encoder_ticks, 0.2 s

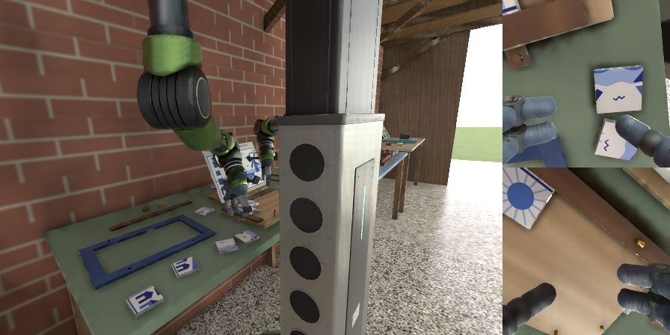R joints 23 -18 100 13 -113 26, 284 -293 89, 7 -10 -99, 67 -73 12, 49, tips 0 -33 129, 12 33 131, -12 33 131. L joints -56 -8 84 24 -109 37, 186 -13 54, 0 0 -100, -94 35 0, 47, tips 0 32 130, 12 -32 131, -12 -32 131. Torso joints 831. Base. Camera -294 455 358, 65 -73 -21, -75 -66 -3
2312,1848,3181,2200,767,2348,49,0,-33,129,12,33,131,-12,33,131,1408,1960,3001,2315,810,2467,47,0,32,130,12,-32,131,-12,-32,131,831,0,0,2048

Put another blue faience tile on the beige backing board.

2112,1872,3165,2251,774,2414,48,0,-33,129,12,33,131,-12,33,131,1428,1902,3020,2271,820,2385,48,0,33,129,12,-32,130,-12,-32,130,831,0,0,2048
